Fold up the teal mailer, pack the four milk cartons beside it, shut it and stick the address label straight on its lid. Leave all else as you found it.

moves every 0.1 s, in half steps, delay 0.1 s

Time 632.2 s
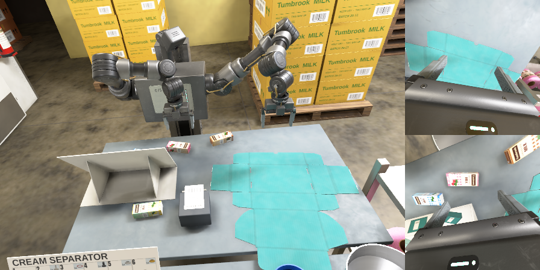C539 R453685494500600500600500497110e392599487 L563679478500600500600500496110e577599539

hold
R500496500 L500496500
R500488500e500488500 L500488500e500488500
R500476500e500476500 L500476500e500476500
R499464502e500464500 L499464502e500464500
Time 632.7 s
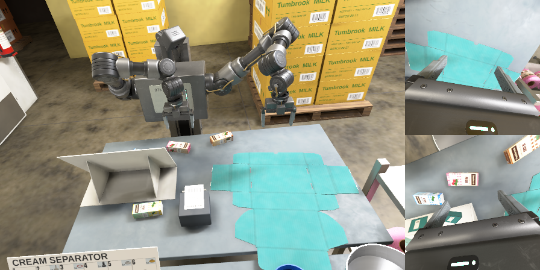C539 R453681494500600500600500497110e392596487 L563676478500600500600500496110e577597539

R499456502e499458502 L499456502e499458502
R500448500e497452505 L499446502e496452502
R500450500e498454503 L498450499e497454501
R500456500e500458500 L498458499e500458500
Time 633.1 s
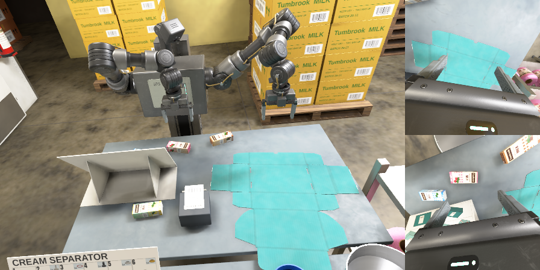C539 R453672494500600500600500496110e391587488 L563666478500600500600500496110e576587539

R498460499e501460498 L500460500e501460498
R500460500e500458500 L500458500e500458500
R500460500e501460498 L500460500e500460500
R499460502e500460500 L500460500e500460500
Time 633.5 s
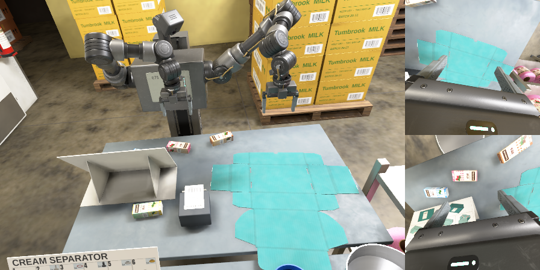C539 R453662494500600500600500497110e391578488 L563657478500600500600500496110e576578539

R500460500e500460500 L500460500e500460500
R500460500e500458500 L500458500e500460500
R500460500e500460500 L500460500e500460500
R499458502e500460500 L500460500e500460500
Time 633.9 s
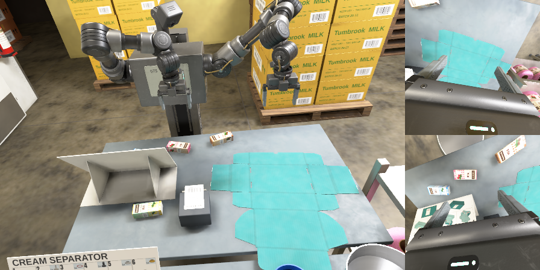C539 R453654494500600500600500497110e391569488 L563649478500600500600500496110e576570539

R498460499e500460500 L499460502e500460500
R498460499e500460500 L499460502e500460500
R500462500e501460498 L500460500e500460500
R500460500e501460498 L500460500e501460498
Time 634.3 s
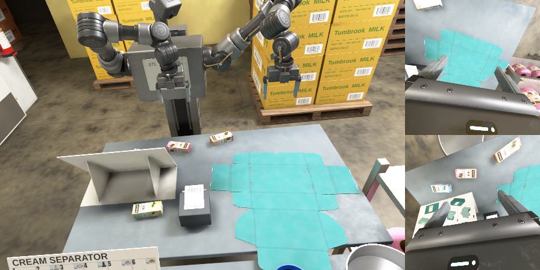C539 R453645494500600500600500497110e391561488 L563639478500600500600500496110e576561539

R500462500e501460498 L500462500e503460499
R500468500e503464495 L500468500e504464498
R499480502e503474495 L499480502e505474496
hold
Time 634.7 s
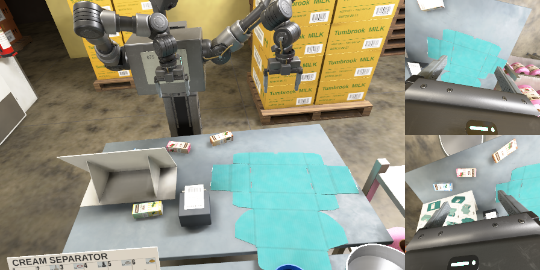C539 R453639494500600500600500497110e392553487 L563634478500600500600500496110e577554539

L498498499
hold
hold
hold
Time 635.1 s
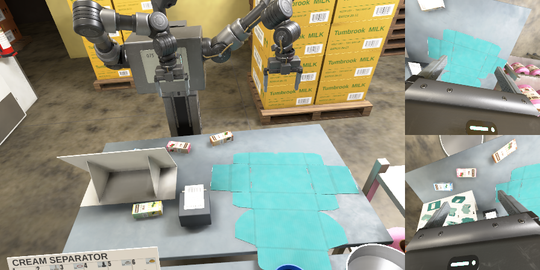C539 R453639494500600500600500497110e392553487 L563634478500600500600500496110e577554539

hold
R500498500 B499500497
B497500490
B495500482
B493500475
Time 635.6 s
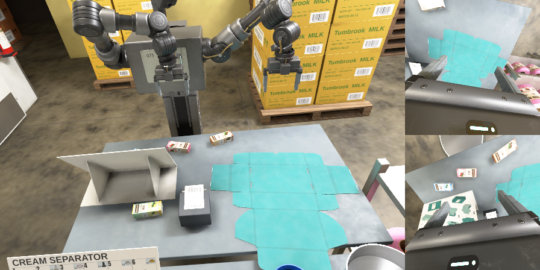C539 R452639494500600500600500495110e389553490 L561634477500600500600500494110e576553536

B492500469
B490500463
L498498499 B488500457
R497500501 B486501450
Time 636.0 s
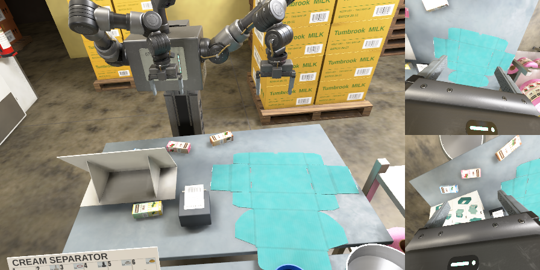C539 R443639498500600500599500483110e381553500 L549634468500600500599500483110e572553526

L497498501 B485501445
B484501441
B482501437
B481501432
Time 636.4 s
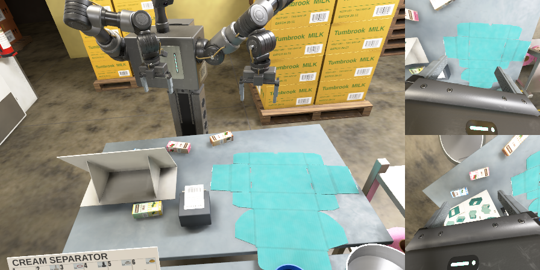C539 R431639505500600500595500468110e370553519 L532634458500600500595500468110e562553510

B479501427
L499498502 B479502425
B478502421
B478502420
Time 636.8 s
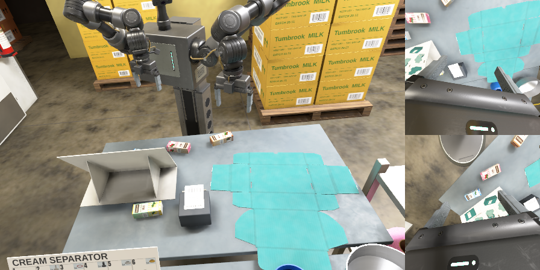C539 R418639519500600500585500447110e361553547 L506634450500600500585500447110e546553494

B477502419
B477502417
B477502418
B477502418
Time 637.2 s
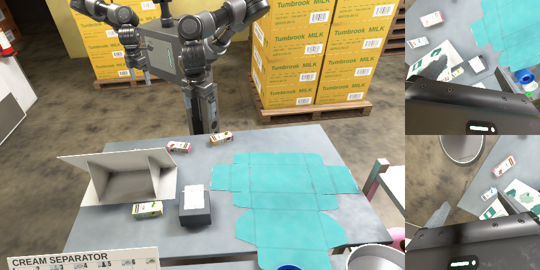C539 R407639536500600500569500428110e359553578 L474634448500600500569500428110e524553480

B477502419
L500500500 B477502419
B478502422
B479502424
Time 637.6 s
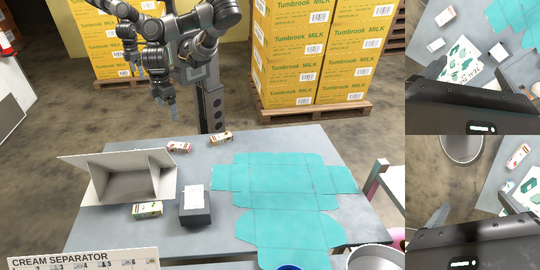C539 R401639556500600500549500413110e364553608 L444634454500600500549500413110e500553473

B479502426
B481502432
B482502436
B483502438
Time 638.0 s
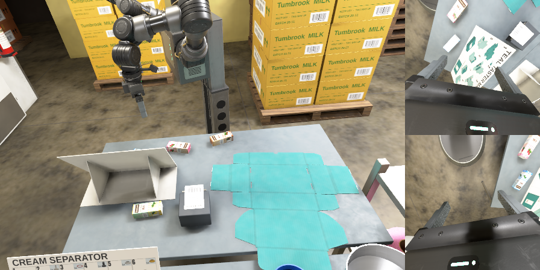C539 R400639575500600500528500404110e375553633 L419633466500600500528500404110e478553471

B484501445
L503500499 B486501450
B488501455
B489501459
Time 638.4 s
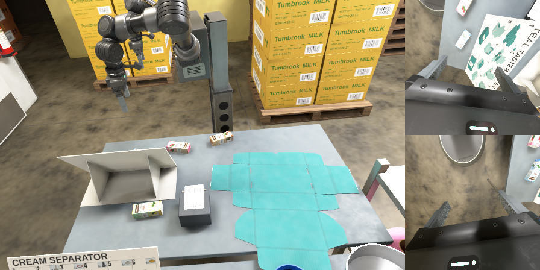C539 R402639589500600500512500401110e387553649 L403633477500600500512500401110e463553473

B491501466
B493501472
R501500498 B495501480
L501500498 B496501487
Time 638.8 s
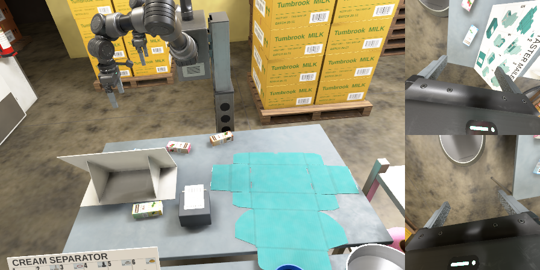C539 R403639596500600500502500400110e394553657 L394633486500600500502500400110e455553475

L502500497 B498501493
B497501501
B492501511
B483500523
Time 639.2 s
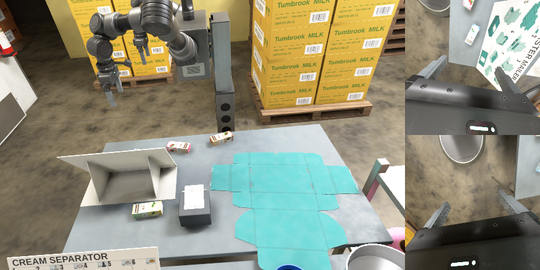C539 R405639597500600500501500400110e396553657 L394634486500600500501500400110e457553475

R506498499 L507498500 B475500537
B467499549
R509496497 L511498498 B461498559
B455497567
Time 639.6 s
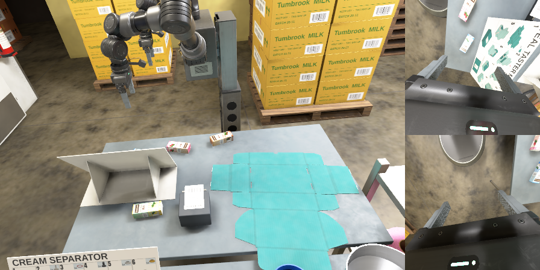C539 R418639590500600500511500401110e405553647 L419634479500600500511500401110e487553473

L506498499 B450497573
B446496578
B444495581
B441494583
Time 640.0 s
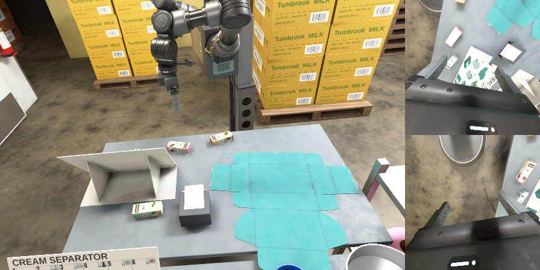C539 R446639578500600500532500405110e421553632 L471634470500600500532500405110e540554480

B440494583
B441494579
B442495576
B445495572
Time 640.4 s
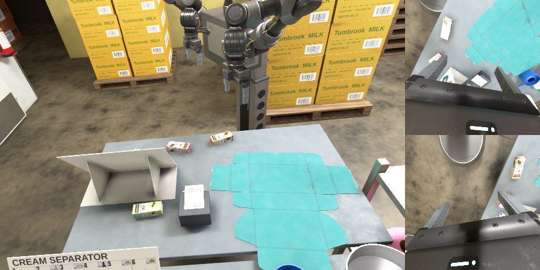C539 R486639574500600500557500418110e444553619 L540634476500600500556500417110e596554501

B450495566
L494500501 B453496560
B459497549
B466497541
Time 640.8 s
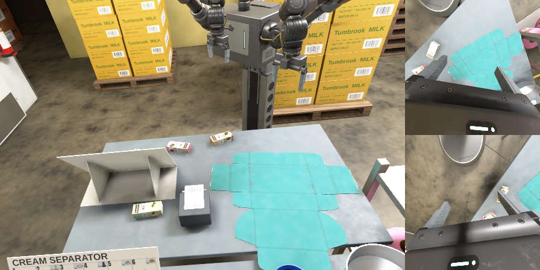C539 R511639577500600500570500429110e464553614 L581634490500600500570500428110e636554527

L491500499 B473498534
B481498523
R494502498 L493500496 B489498512
L492500495 B497498507
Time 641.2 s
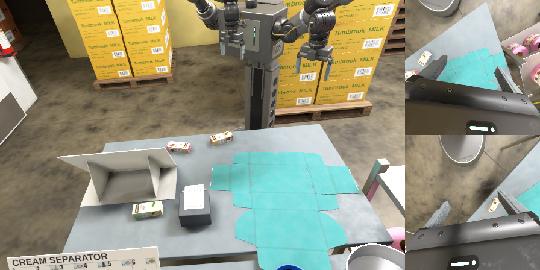C539 R525639581500600500576500436110e472553613 L602633501500600500576500435110e650554540

B507498510
B517499523
L498502496 B527499540
B537501554
